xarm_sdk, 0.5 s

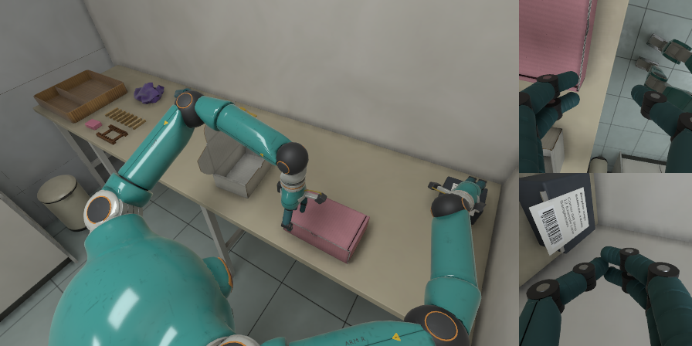R 825 -341 190, 89 -6 -46, 46 10 88, 0, tips 0 -6 144, 12 4 146, -12 5 145. L 424 -31 185, 4 2 -100, -93 -35 -4, 52, tips 0 35 146, 12 -34 147, -12 -34 147. Base. Camera 74 -355 855, 43 56 -71, 73 -68 -10
right.set_servo_cartesian([825.1, -340.6, 190.0, 117.6, 6.9, 89.7])
right.set_gripper_position(0)
right.move_thumb(0.0, -5.7, 143.7)
right.move_index(11.5, 3.6, 145.8)
right.move_middle(-11.5, 5.2, 145.4)
left.set_servo_cartesian([424.2, -31.1, 184.5, -177.5, 0.3, -69.4])
left.set_gripper_position(349)
left.move_thumb(0.0, 34.7, 145.6)
left.move_index(11.5, -34.2, 146.9)
left.move_middle(-11.5, -34.1, 146.6)
base.move(0.0, 0.0, 0.0)

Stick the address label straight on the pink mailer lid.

right.set_servo_cartesian([824.2, -332.4, 105.6, 117.8, 6.8, 89.7])
right.set_gripper_position(243)
right.move_thumb(0.0, -26.8, 145.8)
right.move_index(11.5, 25.9, 146.5)
right.move_middle(-11.5, 25.6, 146.5)
left.set_servo_cartesian([424.2, -31.1, 184.5, -177.5, 0.2, -69.4])
left.set_gripper_position(353)
left.move_thumb(0.0, 34.3, 145.6)
left.move_index(11.5, -34.7, 147.3)
left.move_middle(-11.5, -34.2, 146.5)
base.move(0.1, 0.3, 0.0)
